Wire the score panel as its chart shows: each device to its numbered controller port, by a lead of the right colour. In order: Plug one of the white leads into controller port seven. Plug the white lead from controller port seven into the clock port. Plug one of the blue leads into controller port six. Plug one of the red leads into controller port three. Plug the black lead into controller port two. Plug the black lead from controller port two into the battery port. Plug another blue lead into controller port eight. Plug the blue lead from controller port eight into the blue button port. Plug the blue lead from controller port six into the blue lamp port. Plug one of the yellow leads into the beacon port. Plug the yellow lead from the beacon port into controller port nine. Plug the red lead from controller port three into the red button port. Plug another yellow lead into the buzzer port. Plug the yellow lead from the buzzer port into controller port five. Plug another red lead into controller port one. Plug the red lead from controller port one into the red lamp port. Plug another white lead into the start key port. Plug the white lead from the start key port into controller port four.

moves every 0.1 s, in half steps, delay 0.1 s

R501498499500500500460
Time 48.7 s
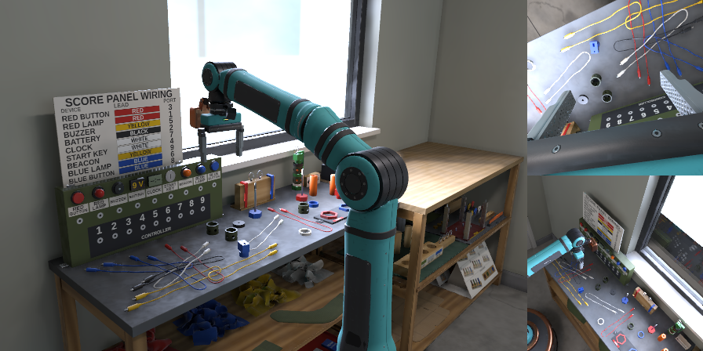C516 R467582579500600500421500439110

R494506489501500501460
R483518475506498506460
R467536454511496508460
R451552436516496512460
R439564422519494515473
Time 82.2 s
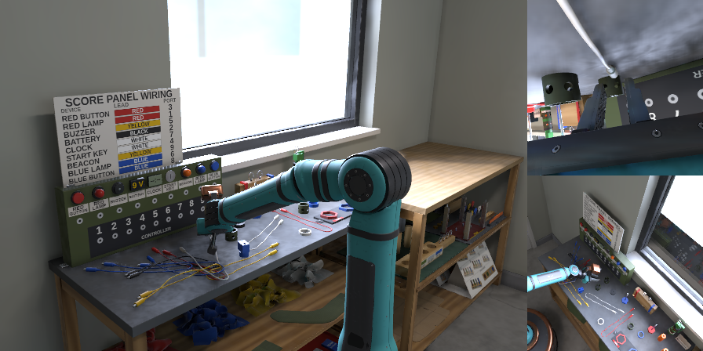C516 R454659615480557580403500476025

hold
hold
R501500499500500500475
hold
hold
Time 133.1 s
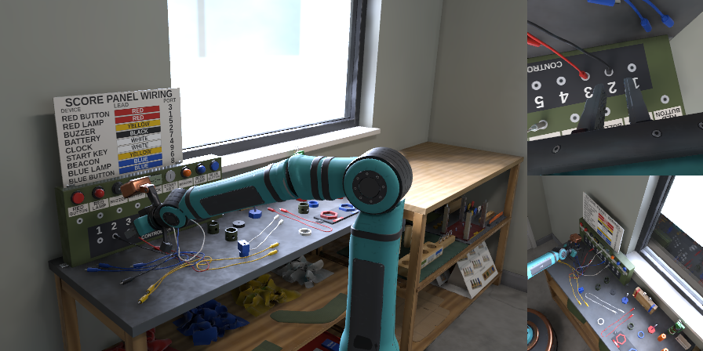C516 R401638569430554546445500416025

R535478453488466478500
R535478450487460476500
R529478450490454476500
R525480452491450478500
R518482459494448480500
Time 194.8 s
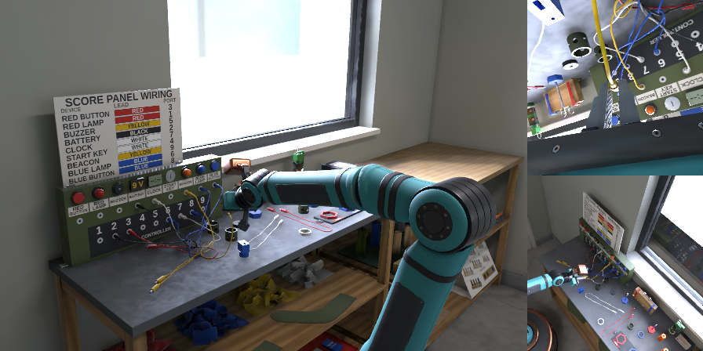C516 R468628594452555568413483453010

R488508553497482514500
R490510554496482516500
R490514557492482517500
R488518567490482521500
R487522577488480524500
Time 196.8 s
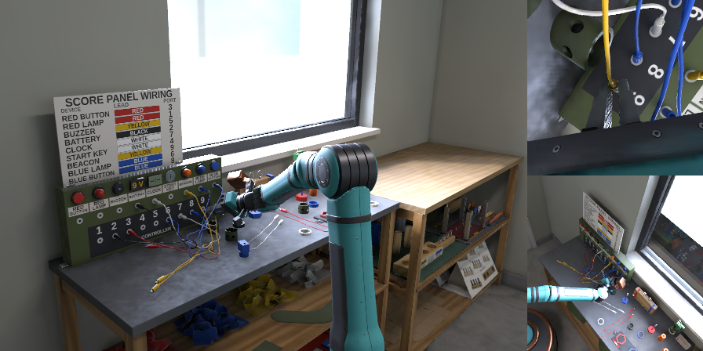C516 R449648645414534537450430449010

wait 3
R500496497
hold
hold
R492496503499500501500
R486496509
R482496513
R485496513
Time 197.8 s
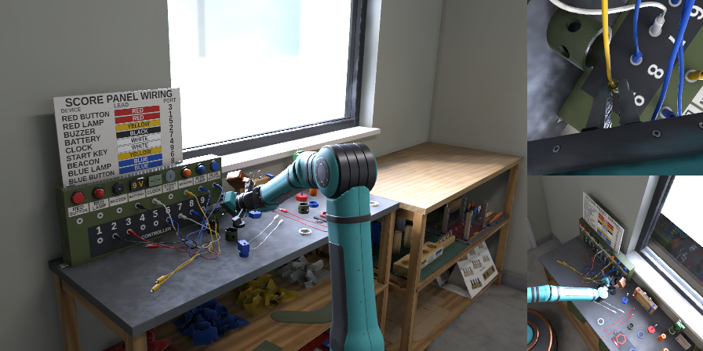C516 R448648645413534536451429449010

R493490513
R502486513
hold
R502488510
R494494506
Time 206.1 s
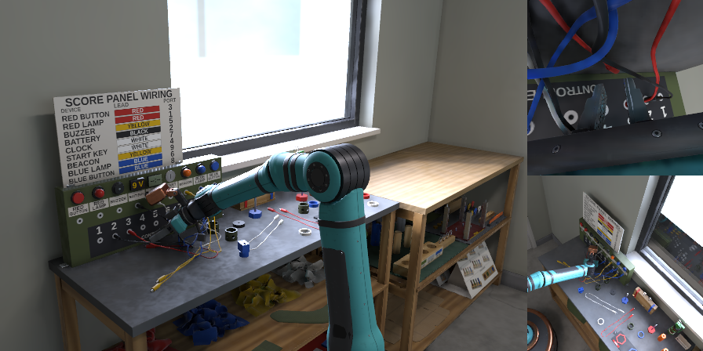C516 R408655599418557503496500400025

R496528501500492500500
R493536502
R494534503
hold
hold
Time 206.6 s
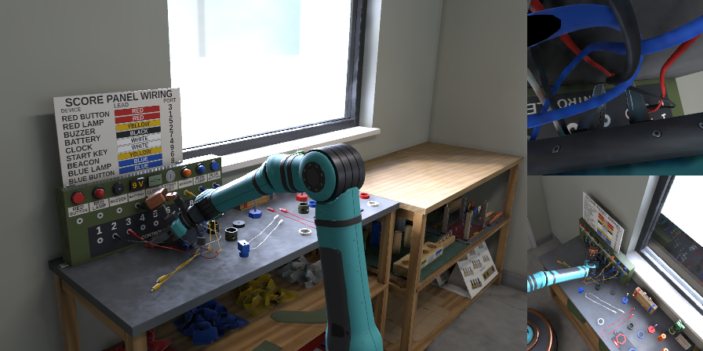C516 R407660599418557500500500400025

R500502497
R500500497499498501475
hold
hold
R501500499501500501500
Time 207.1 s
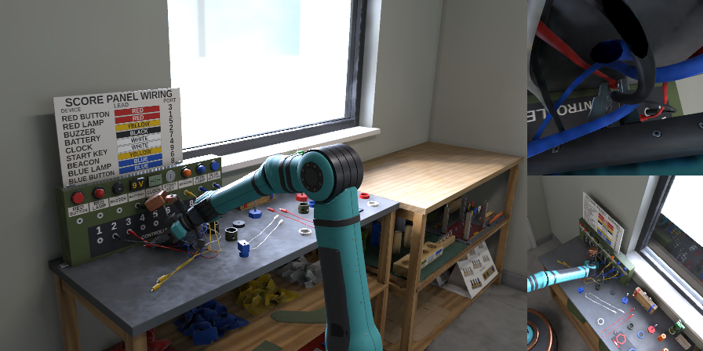C516 R407661599418557499500500400010

hold
hold
hold
hold
R511480497
R527460493500502500500
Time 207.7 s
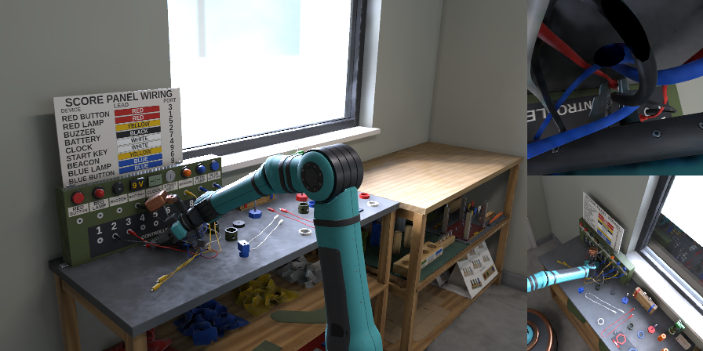C516 R407661599418557500500500400010

R555438481500506500500
R576424465500508500500
R575426439499518499500
R558432420499526499500
R525446408499532499500
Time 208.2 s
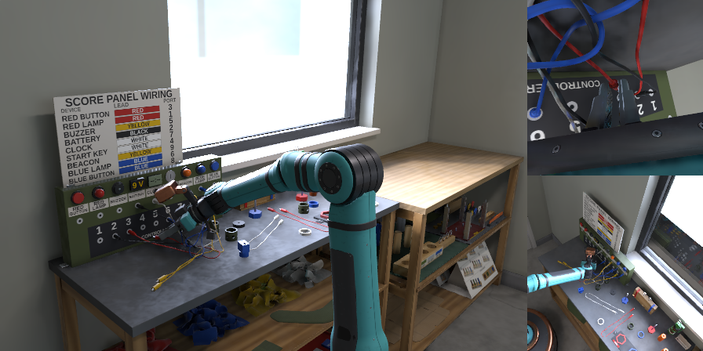C516 R417650594418557504495500400010

R497458405501534499500
R476466413501532499500
R463468420501530499500
R458468429500530500500
R455466434500528500500
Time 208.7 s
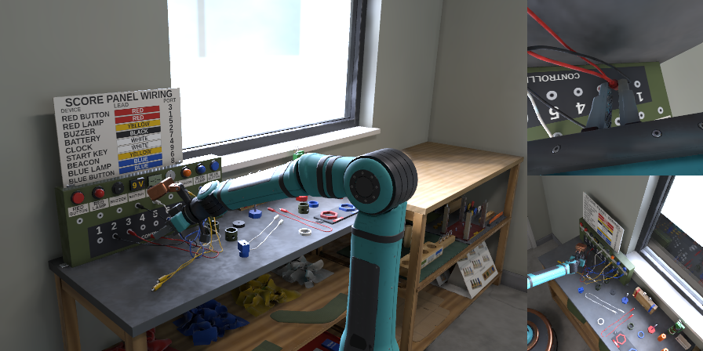C516 R415643578421558521475500403010

R454468438500526500500
R454468444500524500500
R455470448500522500500
R457470453499522501500
R457472455499520501500
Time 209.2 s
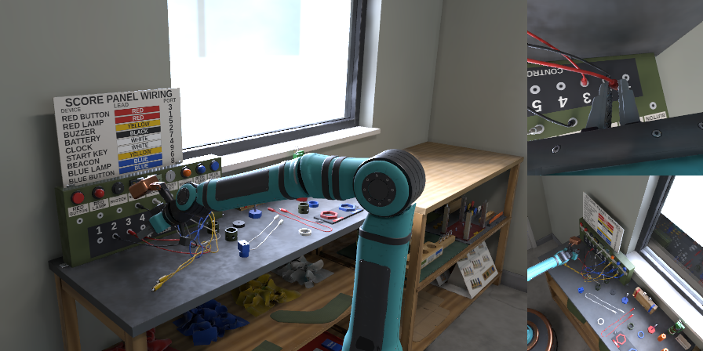C516 R406638566427559534458500409010

R456474460499520501500
R450472460500522500500
R443470458500524500500
R430468457500526500500
R415464459500530500500
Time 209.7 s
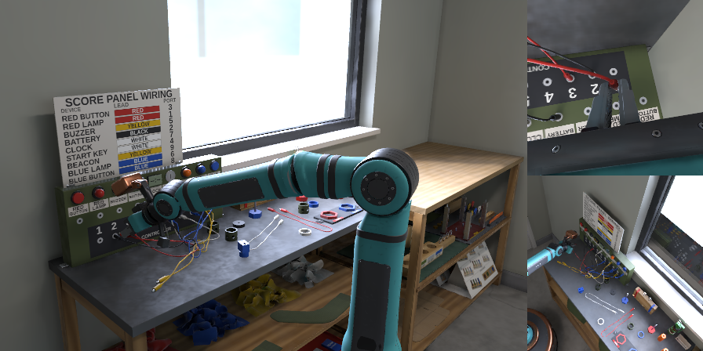C516 R397634559432559543447500415010

R399464472501532501500
R387464490504532504500
R390472519504524507500
R402480541504516507500
R426488545
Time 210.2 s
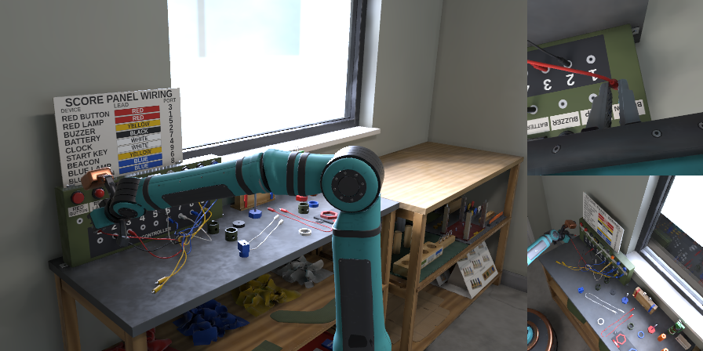C516 R376628557440558556432500427010

R451492539
R473494524501502501500
hold
hold
hold
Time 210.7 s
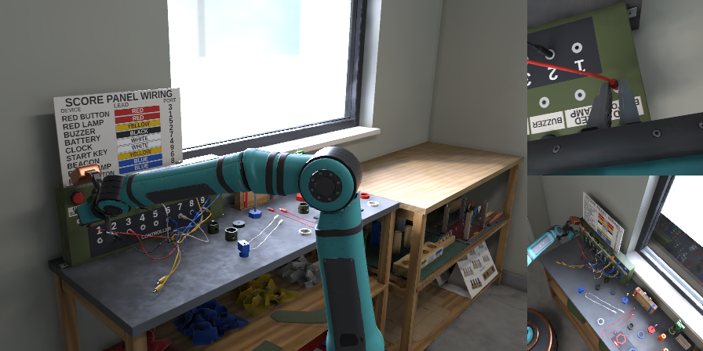C516 R370627562441557557431500428010

hold
R496498504
R490498510
R483498517
R481496520
R481496520
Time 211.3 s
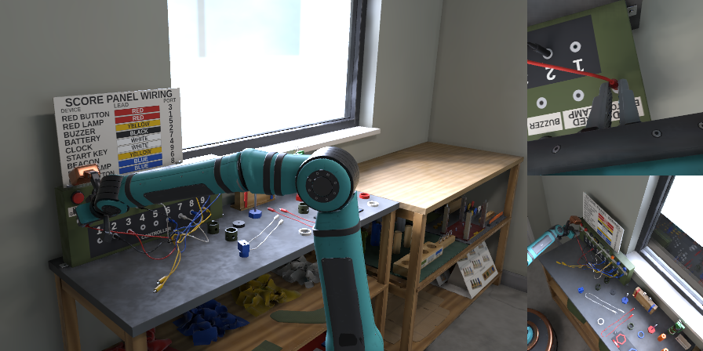C516 R368628564441557557431500428010

R483494517
R486496517
R489496514
R497498506
R504498499
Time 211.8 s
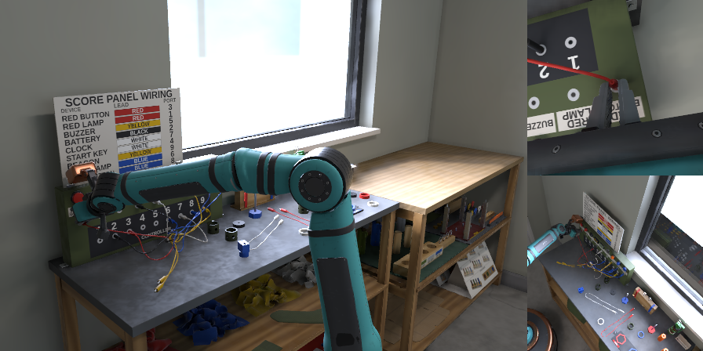C516 R366627566441558557430500428010

R506498497
hold
hold
hold
R504496499500502500515
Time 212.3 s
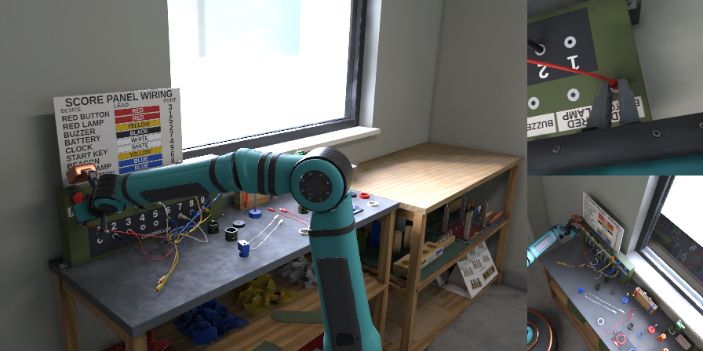C516 R366627566441556557431500428010

hold
R504496499
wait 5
R504496501
hold
hold
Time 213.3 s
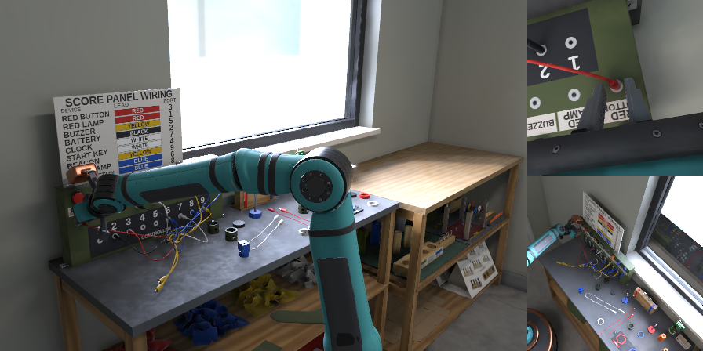C516 R366627566441557558430500429025

hold
hold
R520488483499496499500
R536480466499492499500
R560470444494482494500
R577468430493470490500
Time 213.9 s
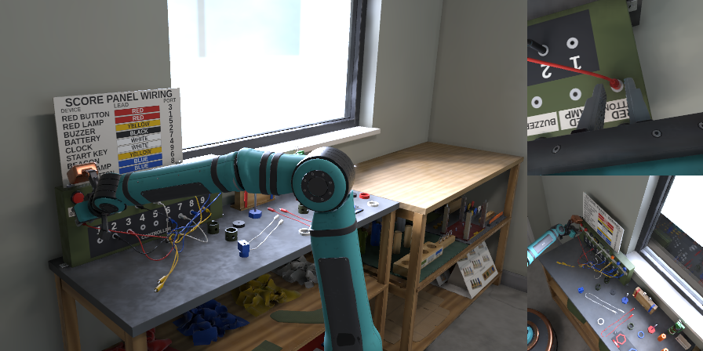C516 R368627564441557557431500428025

R577472430490460487500
R573480434488454486500
R563488444490452485500
R559494451491450486500
R557498458493448487500
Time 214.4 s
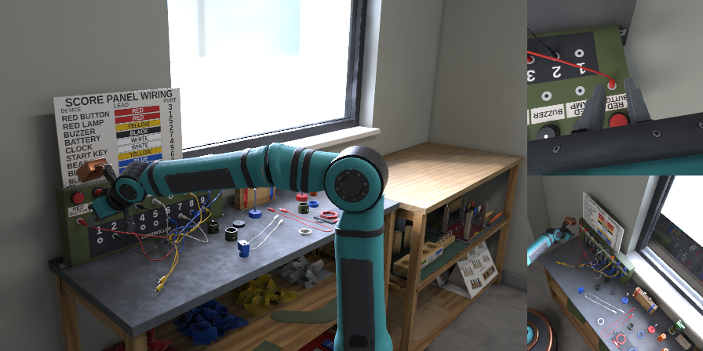C516 R382622552434565537452501412025

R562500465496446490500
R562504471497444492500
R565508474497444492500
R565510476497444494500
R566512481497444494500
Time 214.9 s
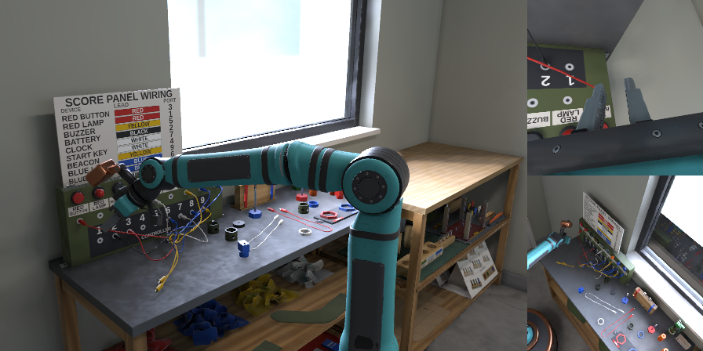C516 R393624546430571512484501401025

R566514483499444496500
R566516486500444497500
R566516486500444497500
R566518489500444497500
R566522489500444497500
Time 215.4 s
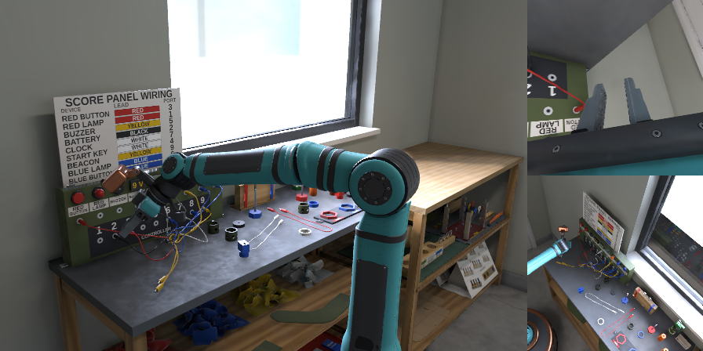C516 R404627543432573487519500402025

R565526491499444499500
R564530492500444500500
R561534492499444501500
R558536492497444503500
R555540492497444503500
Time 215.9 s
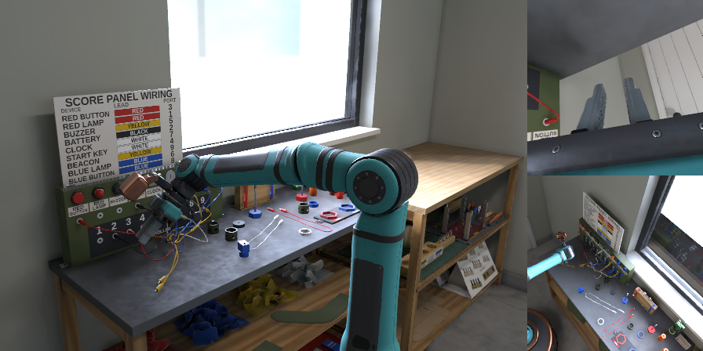C516 R416632541441572464552501415025

R552544492494446503500
R548550491493446504500
R545554491490446504500
R541558492489446506500
R535558492489450506500
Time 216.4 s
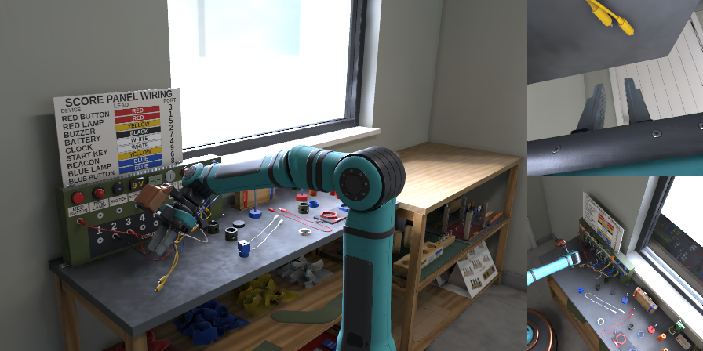C516 R425640539454569444578501438025

R528556494489456506500
R521544495490466504500
R515532496493474502500
hold
R506508497
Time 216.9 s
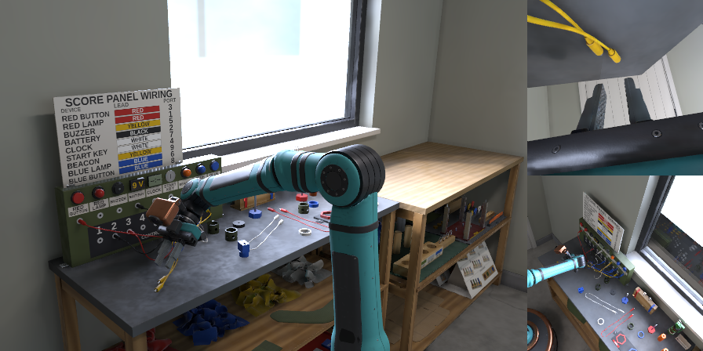C516 R429649538466563430590501457025

hold
hold
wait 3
R501500499
hold
hold
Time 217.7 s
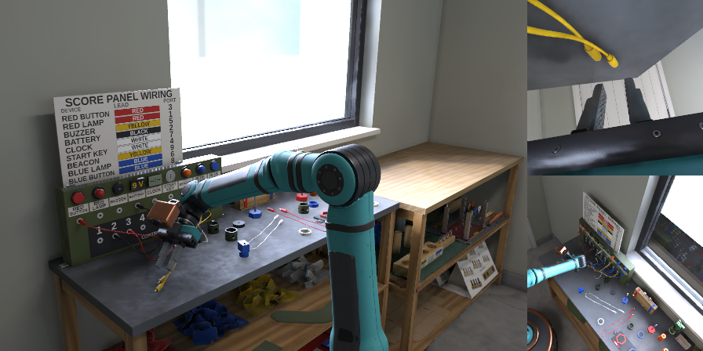C516 R429650538469563429592500461025

R493510485
R488522472500502500500
R485542463
R487554465500504500500
R491552475
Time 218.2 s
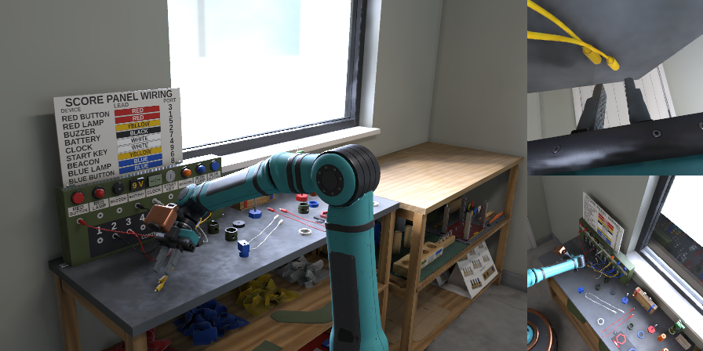C516 R427654535469563429592500460025

R494542486
R500526494
hold
hold
R503500500500500500475
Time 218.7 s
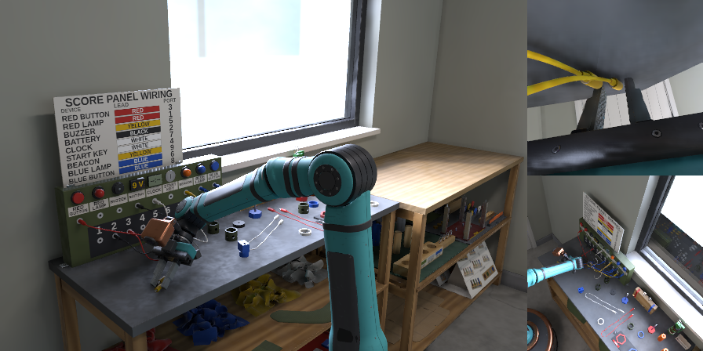C516 R426661532468563429591500459025

hold
hold
R501498499
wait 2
R500474503501504501500
R502452507503510500500
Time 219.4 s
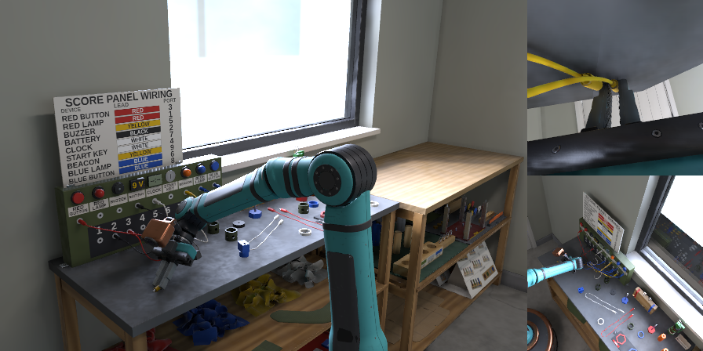C516 R426661532468563429591500459011

R497432514508522497500
R496426518511534494500
R490434521513544493500
R489444523514550491500
R485456527514552491500
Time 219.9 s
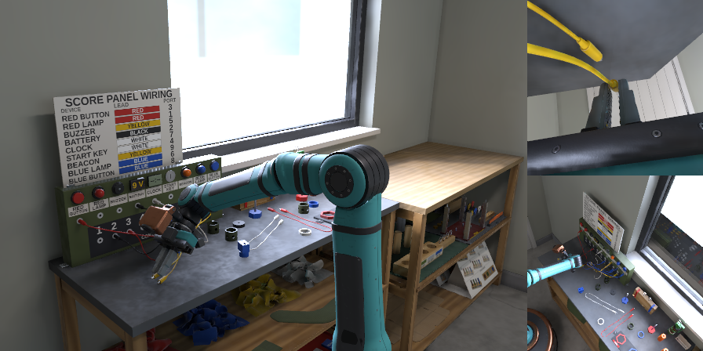C516 R426651535461567437585500447011

R482462530511554491500
R479464536510554493500
R477466541506556494500
R475468546504554496500
R474470547504556496500
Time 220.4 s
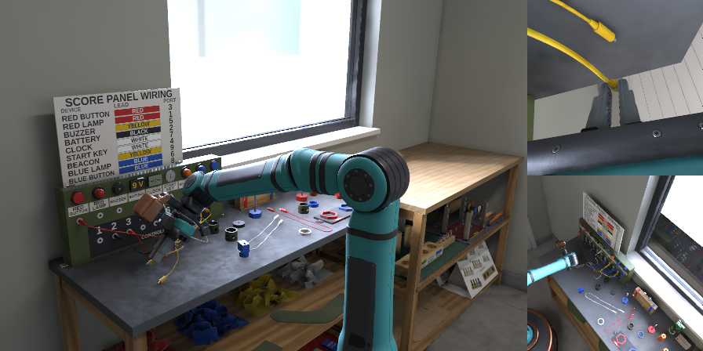C516 R422644542446574459559499419011

R471470550503556497500
R470470551504556499500
R470470554503554500500
R468470556503554500500
R468472558501554501500
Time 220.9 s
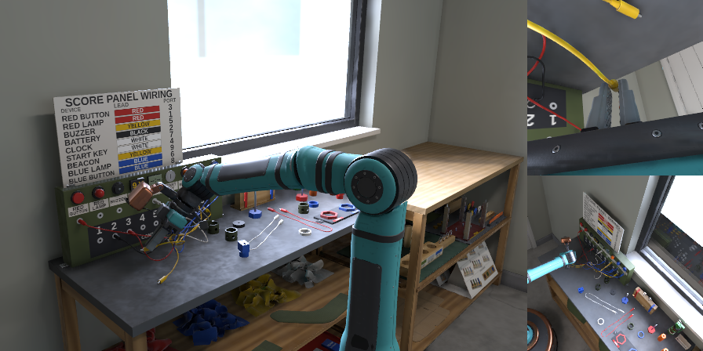C516 R417639550438575479531499405011

R468472558501556501500
R466472559501556501500
R467472557500556503500
R465474556501556504500
R467474557503556506500
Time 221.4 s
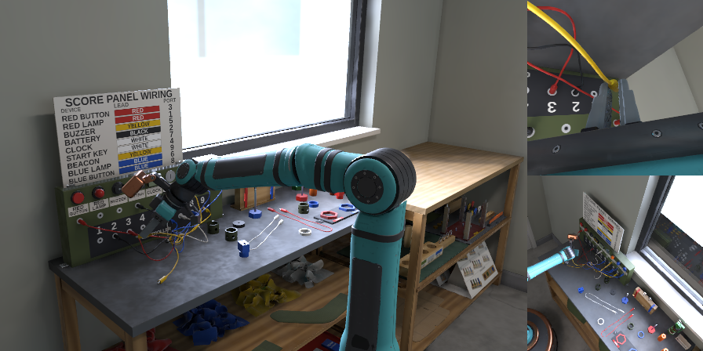C516 R410634562434575504493499400011

R467474554503554506500
R465476553504554507500
R467480551504554510500
R465482550506554511500
R465482547509552514500
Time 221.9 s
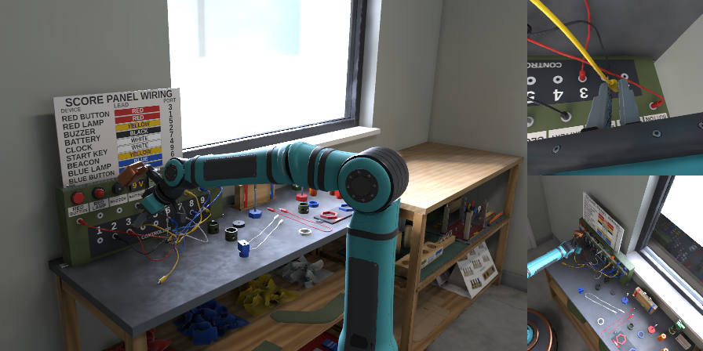C516 R404631571437573526462499408011

R463484547510550515500
R454488550513544515500
R447490555512538514500
R451492550510526510500
R461494540
